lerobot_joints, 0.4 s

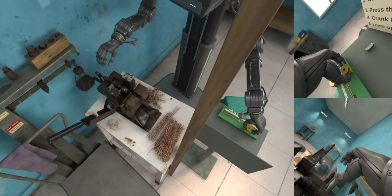R joints 2 12 -21 118 -6 -38 17, 536 -82 285, 64 18 -74, 72 20 67, 35, tips 12 15 105, 18 63 106, 3 63 105, -10 64 102, -23 65 92. L joints -28 18 40 102 3 -76 67, 205 569 82, 1 -11 -99, 8 -99 11, 34, tips 13 -16 104, 20 -63 105, 5 -62 105, -8 -34 56, -18 -33 50. Torso joints 859. Base. Camera 771 460 925, -33 -38 -87, -73 69 -2
{"right_j1.pos": 1.9, "right_j2.pos": 12.1, "right_j3.pos": -21.1, "right_j4.pos": 118.3, "right_j5.pos": -5.6, "right_j6.pos": -37.9, "right_j7.pos": 17.4, "right_grip.pos": 44, "right_thumb_x.pos": 12.3, "right_thumb_y.pos": 15.3, "right_thumb_z.pos": 104.7, "right_index_x.pos": 17.8, "right_index_y.pos": 63.3, "right_index_z.pos": 105.6, "right_middle_x.pos": 3.0, "right_middle_y.pos": 63.1, "right_middle_z.pos": 105.3, "right_ring_x.pos": -10.5, "right_ring_y.pos": 63.7, "right_ring_z.pos": 102.4, "right_little_x.pos": -23.2, "right_little_y.pos": 65.2, "right_little_z.pos": 91.6, "left_j1.pos": -27.9, "left_j2.pos": 18.4, "left_j3.pos": 39.6, "left_j4.pos": 102.2, "left_j5.pos": 3.0, "left_j6.pos": -76.2, "left_j7.pos": 66.6, "left_grip.pos": 42, "left_thumb_x.pos": 13.1, "left_thumb_y.pos": -16.1, "left_thumb_z.pos": 104.4, "left_index_x.pos": 20.3, "left_index_y.pos": -62.5, "left_index_z.pos": 105.0, "left_middle_x.pos": 5.1, "left_middle_y.pos": -62.1, "left_middle_z.pos": 105.2, "left_ring_x.pos": -8.0, "left_ring_y.pos": -33.9, "left_ring_z.pos": 55.6, "left_little_x.pos": -17.6, "left_little_y.pos": -33.1, "left_little_z.pos": 49.7, "t1.pos": 859.1, "forward.pos": 0.0, "left.pos": 0.0, "turn_left.pos": 0.0}

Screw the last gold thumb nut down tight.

{"right_j1.pos": 1.8, "right_j2.pos": 12.0, "right_j3.pos": -21.2, "right_j4.pos": 118.2, "right_j5.pos": -5.7, "right_j6.pos": -37.8, "right_j7.pos": 17.4, "right_grip.pos": 44, "right_thumb_x.pos": 12.2, "right_thumb_y.pos": 14.6, "right_thumb_z.pos": 104.3, "right_index_x.pos": 17.8, "right_index_y.pos": 64.0, "right_index_z.pos": 105.5, "right_middle_x.pos": 2.6, "right_middle_y.pos": 63.2, "right_middle_z.pos": 105.0, "right_ring_x.pos": -10.5, "right_ring_y.pos": 63.3, "right_ring_z.pos": 102.1, "right_little_x.pos": -23.3, "right_little_y.pos": 64.9, "right_little_z.pos": 91.7, "left_j1.pos": -36.4, "left_j2.pos": 37.3, "left_j3.pos": 25.3, "left_j4.pos": 100.5, "left_j5.pos": 13.1, "left_j6.pos": -80.6, "left_j7.pos": 99.4, "left_grip.pos": 31, "left_thumb_x.pos": 13.1, "left_thumb_y.pos": -21.2, "left_thumb_z.pos": 104.4, "left_index_x.pos": 20.3, "left_index_y.pos": -58.5, "left_index_z.pos": 105.0, "left_middle_x.pos": 5.1, "left_middle_y.pos": -57.1, "left_middle_z.pos": 105.2, "left_ring_x.pos": -8.0, "left_ring_y.pos": -34.0, "left_ring_z.pos": 55.8, "left_little_x.pos": -17.4, "left_little_y.pos": -33.1, "left_little_z.pos": 49.8, "t1.pos": 859.7, "forward.pos": 0.0, "left.pos": 0.1, "turn_left.pos": 0.0}
